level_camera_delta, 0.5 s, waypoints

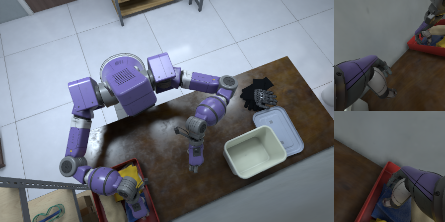R -117 1167 -64, 2 100 4, 33 3 -94, 34, tips 15 22 124, 23 71 125, 6 71 125, -10 40 66. L 115 1057 138, 1 99 -10, -8 11 99, 44, tips 15 -17 124, 24 -76 125, 7 -76 125, -10 -40 66. Base. Camera 1200, 0 94 35, 100 0 0

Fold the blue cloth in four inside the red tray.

R500502500500500500490t500506500i500494499m500496500r500500494 L500500500500500500501t500500500i500500500m500500500r500500500 B500500500
